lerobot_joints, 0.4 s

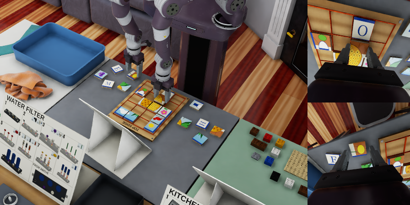R joints 2 47 69 91 -1 -27 7, 213 -194 36, 0 1 -100, 14 99 1, 62. L joints -35 55 45 86 2 -6 33, 297 26 43, 0 1 -100, 0 100 1, 50. Torso joints 806. Base. Camera 1512 750 1389, -60 -38 -70, -56 83 3
{"right_j1.pos": 2.0, "right_j2.pos": 46.8, "right_j3.pos": 69.0, "right_j4.pos": 91.1, "right_j5.pos": -0.6, "right_j6.pos": -27.1, "right_j7.pos": 6.7, "right_grip.pos": 66, "left_j1.pos": -34.6, "left_j2.pos": 54.9, "left_j3.pos": 44.8, "left_j4.pos": 86.2, "left_j5.pos": 1.7, "left_j6.pos": -5.7, "left_j7.pos": 32.7, "left_grip.pos": 53, "t1.pos": 805.6, "forward.pos": 0.0, "left.pos": 0.0, "turn_left.pos": 0.0}

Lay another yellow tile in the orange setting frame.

{"right_j1.pos": 2.1, "right_j2.pos": 50.8, "right_j3.pos": 68.8, "right_j4.pos": 87.3, "right_j5.pos": -0.1, "right_j6.pos": -26.9, "right_j7.pos": 5.9, "right_grip.pos": 66, "left_j1.pos": -34.6, "left_j2.pos": 57.2, "left_j3.pos": 44.8, "left_j4.pos": 84.3, "left_j5.pos": 2.7, "left_j6.pos": -6.4, "left_j7.pos": 31.7, "left_grip.pos": 49, "t1.pos": 805.7, "forward.pos": -0.1, "left.pos": 0.0, "turn_left.pos": 0.0}
